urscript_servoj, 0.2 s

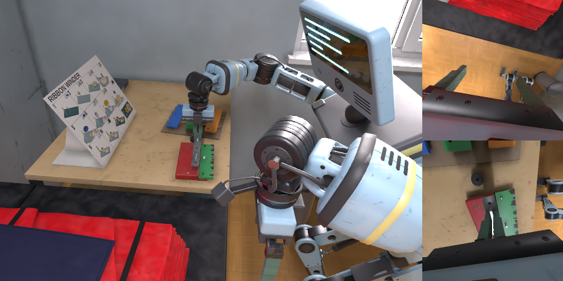R joints 142 33 -101 79 -76 89 -47, 612 -205 78, 0 1 -100, -100 -4 0, 5. L joints 20 123 38 99 125 -100 28, 443 402 256, 0 0 -100, 0 -100 0, 110. Torso joints 252. Base. Camera 536 746 698, 2 -83 -56, -100 -6 4
servoj([2.4699, 0.5685, -1.7641, 1.3865, -1.3337, 1.5587, -0.8174]) # right
rq_move(243) # right
servoj([0.3505, 2.1470, 0.6569, 1.7326, 2.1753, -1.7534, 0.4914]) # left
rq_move(0) # left
set_torso([0.252])
set_base([0.000, 0.000, 0.0000])

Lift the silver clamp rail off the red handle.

servoj([2.4421, 0.4742, -1.7535, 1.1122, -1.3421, 1.5923, -0.9906]) # right
rq_move(255) # right
servoj([0.3520, 2.1465, 0.6571, 1.7341, 2.1757, -1.7540, 0.4926]) # left
set_base([0.000, 0.000, -0.0001])
